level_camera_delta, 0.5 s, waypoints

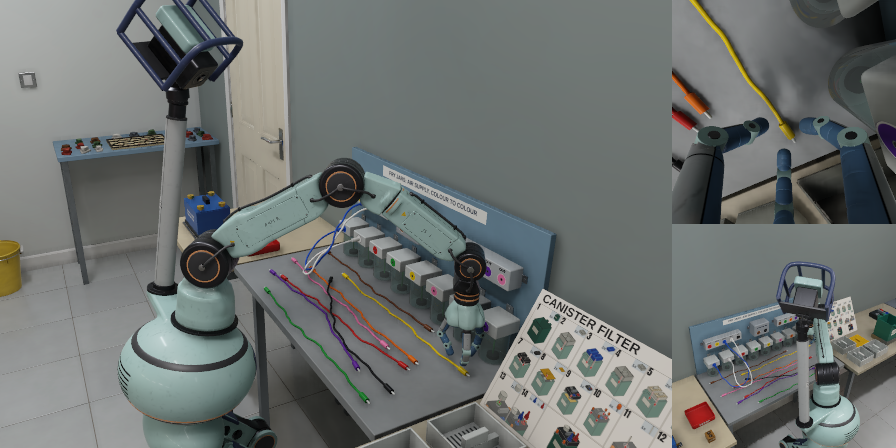R 312 824 1208, 0 100 -1, 84 -1 -54, 40, tips 0 -28 147, 24 14 146, -24 14 147. Base. Camera 871, 0 37 93, 100 0 0

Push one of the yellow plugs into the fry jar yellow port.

R499506500500500500491t500505500i496497500m504497500
